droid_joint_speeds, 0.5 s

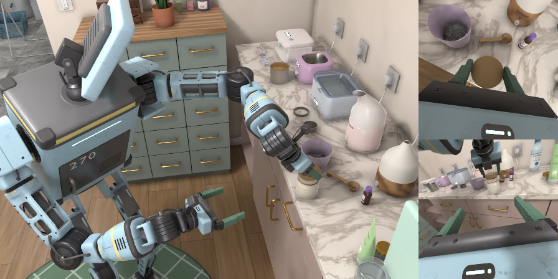R joints 61 -3 -40 86 -109 42 -45, 537 181 948, 25 96 -10, 97 -25 0, 110. L joints 120 47 -97 81 -126 95 102, 633 454 958, 23 60 -77, 93 -36 -1, 66. Torso joints 401. Camera 1103 -377 1792, -60 53 -60, 69 72 -6

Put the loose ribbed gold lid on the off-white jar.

[0.00, 0.00, 0.00, 0.00, 0.00, 0.00, 0.00, 0.00, -0.03, 0.00, -0.01, 0.00, -0.02, -0.03, 0.02, 0.45, 0.000]
